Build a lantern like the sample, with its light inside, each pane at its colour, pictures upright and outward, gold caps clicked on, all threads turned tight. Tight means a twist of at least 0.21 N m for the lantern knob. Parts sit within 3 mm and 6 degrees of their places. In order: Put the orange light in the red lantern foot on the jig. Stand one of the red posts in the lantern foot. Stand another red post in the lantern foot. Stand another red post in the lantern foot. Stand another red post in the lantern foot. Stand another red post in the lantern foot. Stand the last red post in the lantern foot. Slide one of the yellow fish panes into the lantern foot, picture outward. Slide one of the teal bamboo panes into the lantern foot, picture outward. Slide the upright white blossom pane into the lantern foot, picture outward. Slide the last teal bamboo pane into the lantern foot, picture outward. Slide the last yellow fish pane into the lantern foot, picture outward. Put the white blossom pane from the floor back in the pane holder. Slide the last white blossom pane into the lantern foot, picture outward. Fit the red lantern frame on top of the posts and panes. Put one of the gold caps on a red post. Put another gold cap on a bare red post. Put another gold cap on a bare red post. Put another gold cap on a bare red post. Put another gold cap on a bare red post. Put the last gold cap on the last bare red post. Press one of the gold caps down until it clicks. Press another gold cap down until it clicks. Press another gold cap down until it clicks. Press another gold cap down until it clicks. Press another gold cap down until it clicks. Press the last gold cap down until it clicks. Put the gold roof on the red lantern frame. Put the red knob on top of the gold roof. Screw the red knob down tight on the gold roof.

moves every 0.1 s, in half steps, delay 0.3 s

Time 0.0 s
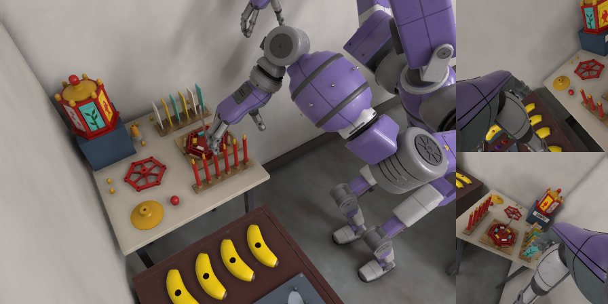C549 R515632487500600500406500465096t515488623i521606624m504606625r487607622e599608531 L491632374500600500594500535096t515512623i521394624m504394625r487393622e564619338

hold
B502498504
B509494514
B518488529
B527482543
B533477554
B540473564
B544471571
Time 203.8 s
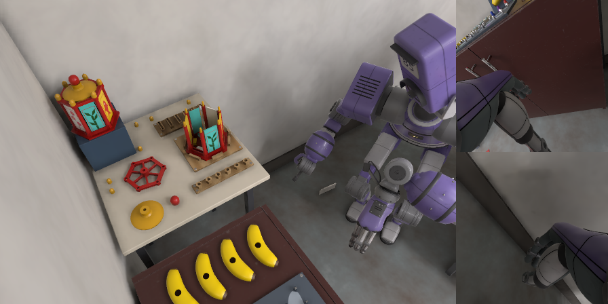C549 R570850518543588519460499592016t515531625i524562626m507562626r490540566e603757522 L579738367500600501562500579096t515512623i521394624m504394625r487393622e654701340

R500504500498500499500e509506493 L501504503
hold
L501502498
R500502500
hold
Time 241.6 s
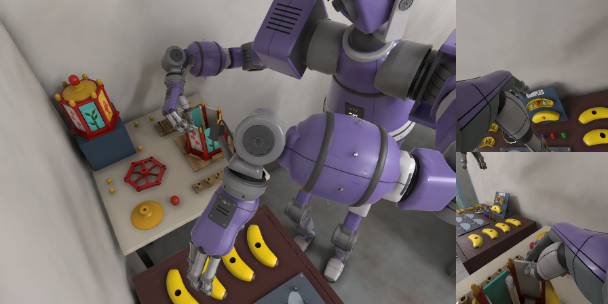C549 R453678431548578460445491417000t515542624i523554625m506554625r490543556e507663498 L481632307500600500562500578096t515512623i521394624m504394625r487393622e570600312

R500512500
R500512500
R500510500
hold
hold
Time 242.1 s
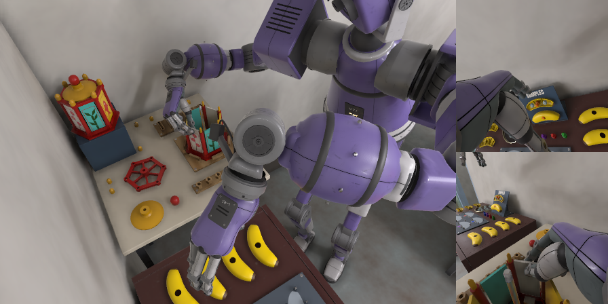C549 R453681431548578460445491417000t515542624i523554625m506554625r490543556e508664498 L481632307500600500562500578096t515512623i521394624m504394625r487393622e570600312

R500502500500498500500t504535481i496480490m498481489
Rt501513495i499493497m499493497
Rt500499500i500501500m500501500
Rt500499500i501501500
R500498500t500499500i500502500m500502500
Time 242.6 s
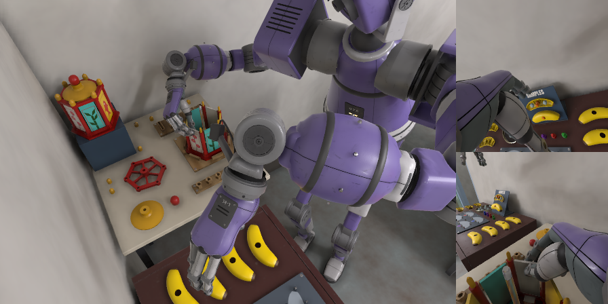C549 R453682431548578460445491417000t515542624i523554625m507554626r490543556e508665498 L481632307500600500562500578096t515512623i521394624m504394625r487393622e570600312

R500492500t500499500i500502500m500502500
R500474500500502500500t500494499i500505499m500505499r500499501
R498458499t500491499i500507500m500507499r500499505
R487440495t500493500i500505500m500505500r500497506
R471436486t500497500i500501500m500502500r500498507
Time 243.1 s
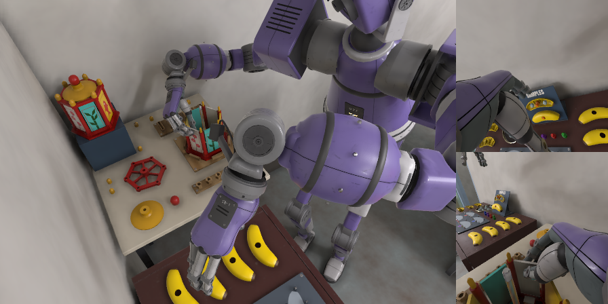C549 R453681431548578460445491417004t515538625i524558626m506557626r490543556e507664498 L481632307500600500562500578096t515512623i521394624m504394625r487393622e570600312

R444454472i500499500r500499505
R423480466
R429504468r500500502
R447516476500500500500
R475516487
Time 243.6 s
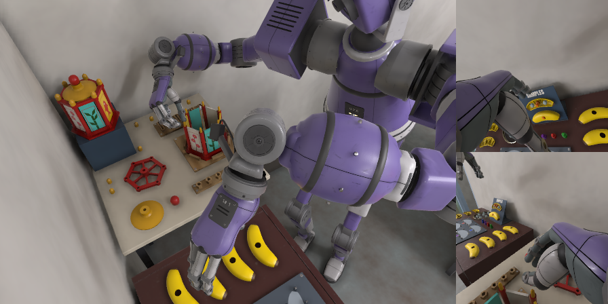C549 R444668427548578460445491417016t515531624i524562625m506563625r490540565e497659497 L481632307500600500562500578096t515512623i521394624m504394625r487393622e570600312

R493506497
hold
R500500500
B499500501
B490500506
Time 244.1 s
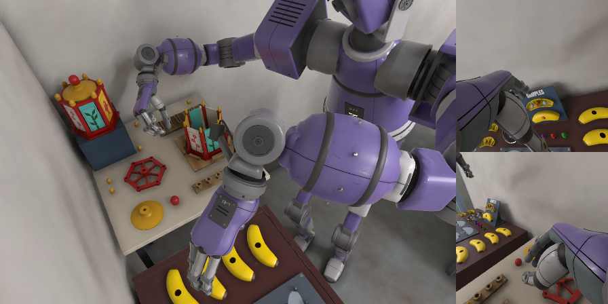C549 R435670423548578460445491417016t515531624i524562625m506563625r490540566e487655493 L481632307500600500562500578096t515512623i521394624m504394625r487393622e570600312

B478500514
B469500519
B471500517
B484500509
hold
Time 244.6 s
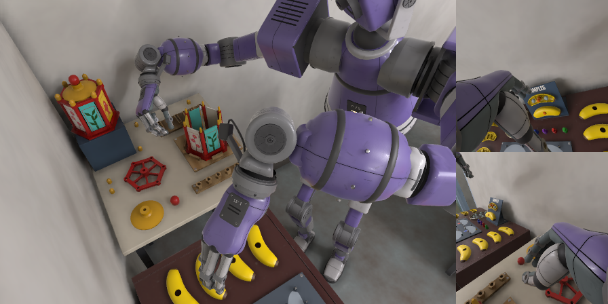C549 R437670422549578461446492416016t515531624i524562625m506563625r490540566e488655495 L486633307500600500560500580096t515512623i521394624m504394625r487393622e575600315

hold
hold
hold
hold
hold
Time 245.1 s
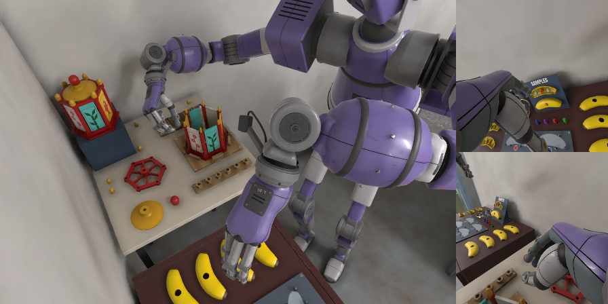C549 R442670424550578462449492414016t515531624i524562625m506563625r490540566e491655498 L494633311500600500558500582096t515512623i521394624m504394625r487393622e583600321

hold
hold
hold
R482512492503502503500t500494500i500506500m500505500
R459526483507504509500t500489500i500511500m500511500
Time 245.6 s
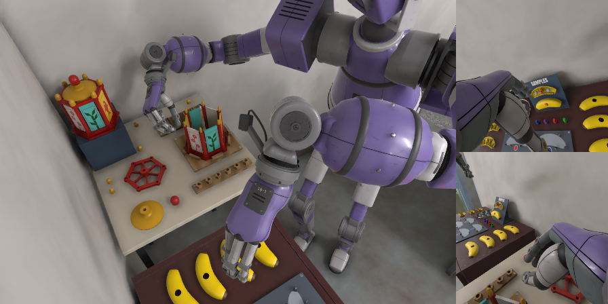C549 R442670425550578462449491414016t515531624i524562625m506563625r490540566e491655498 L494632311500600500558500581096t515512623i521394624m504394625r487393622e583600321

R440538473522510526500t500487500i500513500m500512500
R430544464536516543500
R427548461544520551500i500504500m500504500
R427554461545520549500
R433566463539518542500
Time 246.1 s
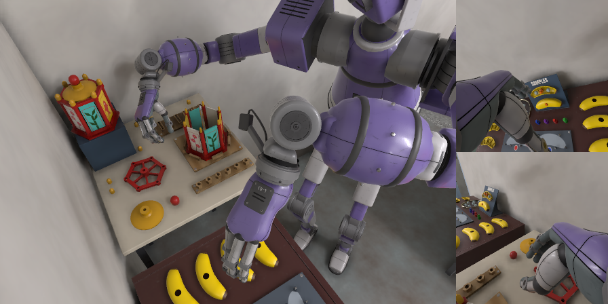C549 R432676421538587469446494416038t515520624i524574625m506573625r490540566e487653496 L494632311500600500558500581096t515512623i521394624m504394625r487393622e583600321

R441572469530514532500
R460566481516506520500
R479552489
R493532495
R498512499
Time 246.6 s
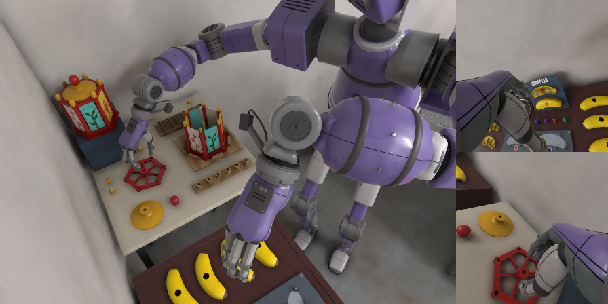C549 R413694413502600500435501424043t515518624i524576625m506576625r490540566e475642491 L494632311500600500558500582096t515512623i521394624m504394625r487393622e583600321

hold
hold
R500512500500502500500t500503500i500497500m500497500
R500524500t500505500i500495500m500495500
R500526500i500495500
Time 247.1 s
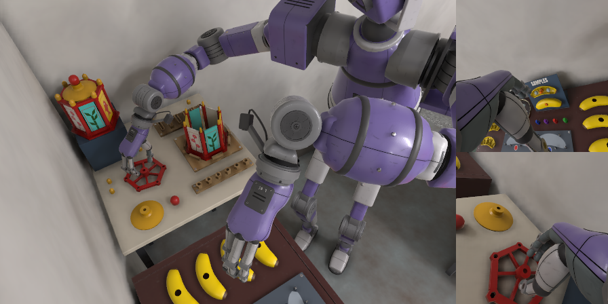C549 R412699412500600500435500424043t515517624i524576625m506576625r490540566e475644488 L495632311500600500558500581096t515512623i521394624m504394625r487393622e583600321

R500520500t500504500i500495500m500495500
R500510500t500504500i500495500m500495500
R500502500i500495500m500495500
Rt500504500i500495500m500495500
Rt500504500i500495500m500495500
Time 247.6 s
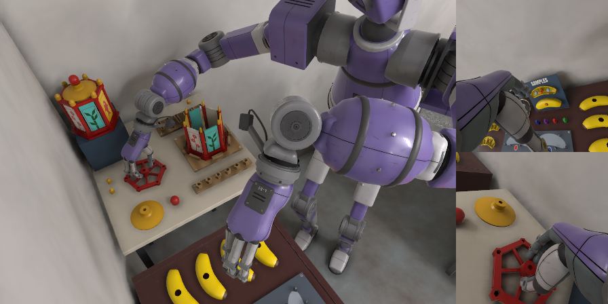C549 R412704412500600500434500425032t515523624i524569625m506570625r490540566e475647487 L495632311500600500558500581096t515512623i521394624m504394625r487393622e583600321

Rt500504500i500495500m500495500
Rt500504500i500495500m500495500
Rt500501500i500499500m500499500
R500492500t500508498i499497498m500497498r500500499
R500480500t501514496i499494498m500495497r500500497
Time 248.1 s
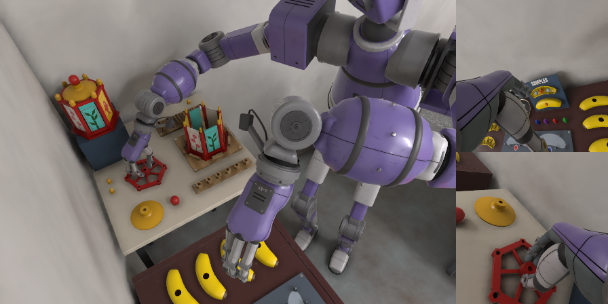C549 R412704412500600500434500425021t515527624i524562626m506563626r490540566e475647487 L495632311500600500558500581096t515512623i521394624m504394625r487393622e583600321

R500454500500488500500t501518494i499492497m499492496
R500430500501468498500t501516495r500500497
R500408500501450498500t501516495i498491497m500491497r500500497
R500392500498440499500
R500388500498438499500r500500497
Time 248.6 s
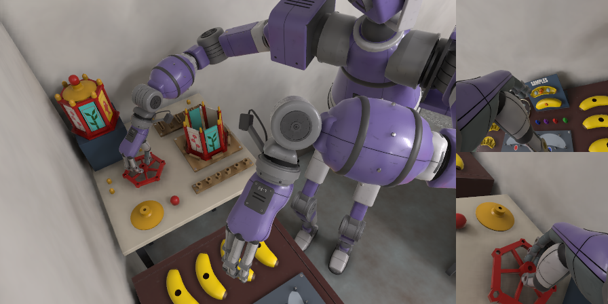C549 R412697412500600500439500421017t516529624i524561625m506562625r490540563e474644488 L494632311500600500558500581096t515512623i521394624m504394625r487393622e583600321

R501396503499442497500
R502400505499444497500r500501497
R508400512501444498500
R515400521501442498500
R530408538501438498500r500501498
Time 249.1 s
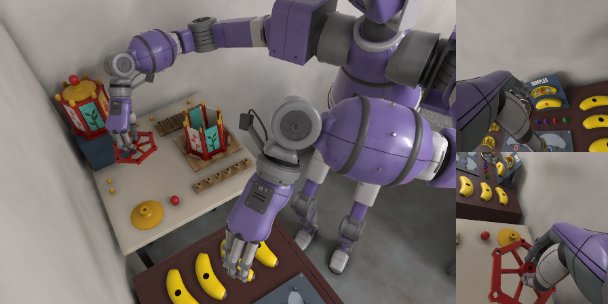C549 R412670413501600500488500401018t515529624i524561625m507562625r490540559e468632485 L495632311500600500558500581096t515512623i521394624m504394625r487393622e583600321

R544422555501436498500
R558454574501436498500e507460531
R570482586503434499500e526424574
R580498573503438499500e543378585
R589500557503440499500
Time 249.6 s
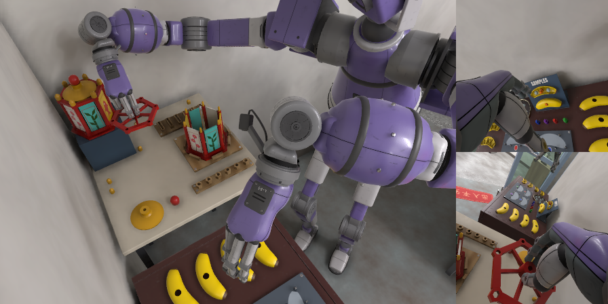C549 R420646422502600499543499410018t515529624i524561625m507562625r490542556e463626476 L494632311500600500558500581096t515512623i521394624m504394625r487393622e583600321

R600502540502440496500
R610506528502438496500
R608526521502436496500
R598546515503438497500
R572558509503444497500
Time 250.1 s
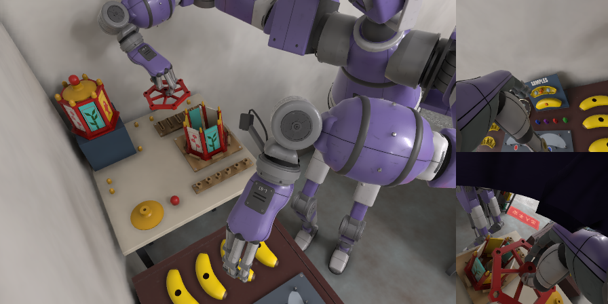C549 R443645438501600501585500448018t515529624i524561625m507562625r490542556e473599493 L495632311500600500558500581096t515512623i521394624m504394625r487393622e583600321

R535558504503458499500
R513542501501476498500
R503518499
hold
hold
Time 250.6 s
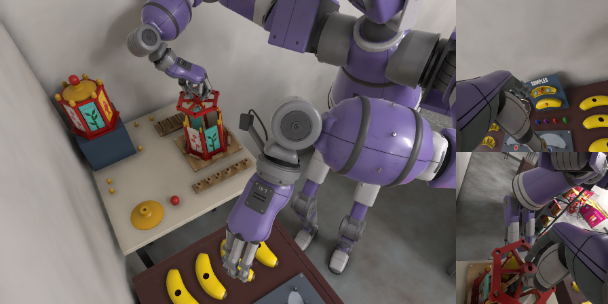C549 R461657441501600503600499493018t515529624i524561625m507562625r490542556e476596496 L495632311500600500558500581096t515512623i521394624m504394625r487393622e583600321

R502504501494496500500
R504508502487492499500
R503516503
R501522503
R500528500500498500500
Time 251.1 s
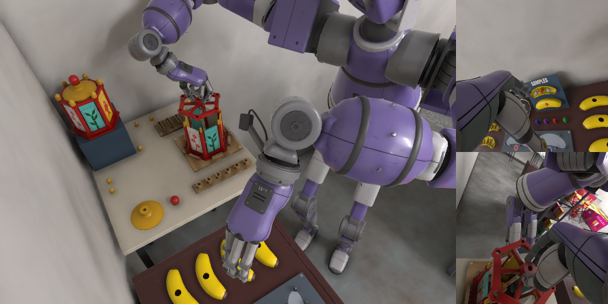C549 R462659441502600500600498497018t515529624i524561625m507562625r490542556e475597495 L494632311500600500558500581096t515512623i521394624m504394625r487393622e583600321

R500532500
R500528500
R500518500
hold
R500502500
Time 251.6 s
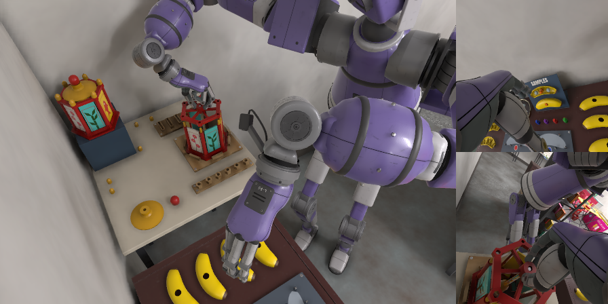C549 R462666441502600498600498499018t515529624i523561625m507562625r490542556e475598496 L494632311500600500558500581096t515512623i521394624m504394625r487393622e583600321

hold
hold
hold
R500504500497500501500
R502510501
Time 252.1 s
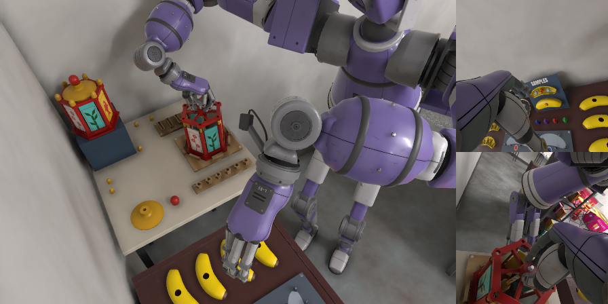C549 R462667441502600498600498499018t515529624i523561625m507562625r490542556e475599495 L495632311500600500558500581096t515512623i521394624m504394625r487393622e583600321

R502514501
R500516500
R501518498
R501516498
R500512500i499492498m499491496r500501500
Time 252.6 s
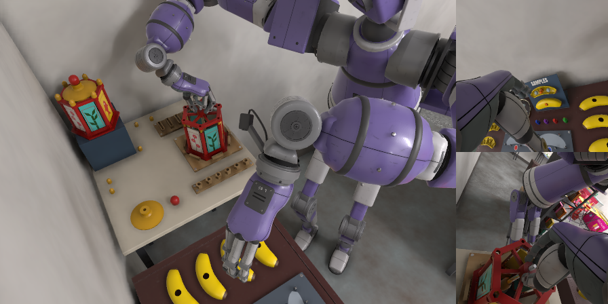C549 R462670441501600497600499499018t515529624i523561625m507562625r490542556e475599495 L495632311500600500558500581096t515512623i521394624m504394625r487393622e583600321

R500508500
hold
hold
Rt501513497i499494498m500493497
Rt500504499i500498499m500498499
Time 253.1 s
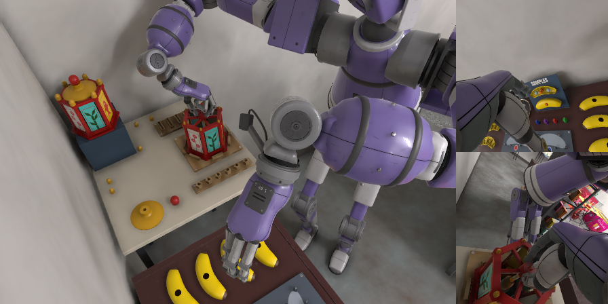C549 R462673441502600497600498499017t515529624i524561625m506561625r490543556e474600495 L495632311500600500558500581096t515512623i521394624m504394625r487393622e583600321

R500502500500498500500t500499500i500501500m500501500
Rt500499500i500502500
R500498500500500500500t500499500i500502500m500502500
R500492500500502500500t500498500i500503500m500503500
R500478500t500495500i500507500m500508500r500499501
R500466500t500494500i500508500r500499505
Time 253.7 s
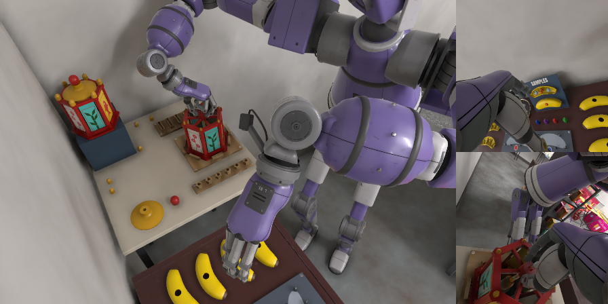C549 R462673441502600497600499500021t515527624i524563625m506563625r490543556e474600495 L495632311500600500558500581096t515512623i521394624m504394625r487393622e583600321

R500458500t500497500r500499505
R500460500m500502500r500499505
R500474500r500499505
Rr500499505
hold
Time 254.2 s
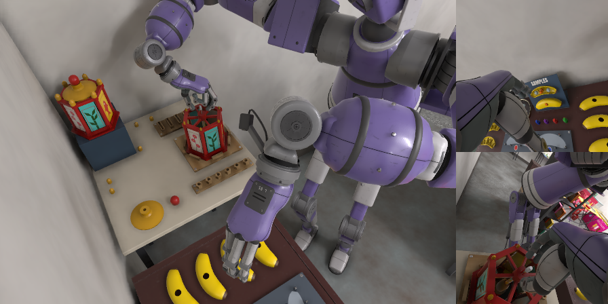C549 R462665441501600497600499499035t515522624i524571625m506571625r490542560e475598496 L495632311500600500558500581096t515512623i521394624m504394625r487393622e583600321

R500500500
hold
Rt500497501i499505501m500496498
Rt500486502i497516502m499483487
Rt499475501i494526500m499474469
Rt500471498i493527497m500477460
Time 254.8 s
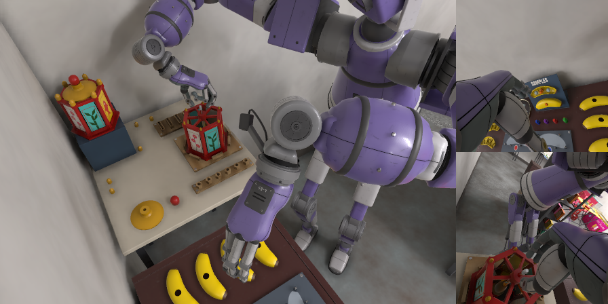C549 R462663441501600497600498499035t515522624i524572625m506571625r490541566e476597496 L495632311500600500558500581096t515512623i521394624m504394625r487393622e583600321

Rt500479497i494518497m501490468
Rm501498480
hold
Rm500500495
Rm500500498
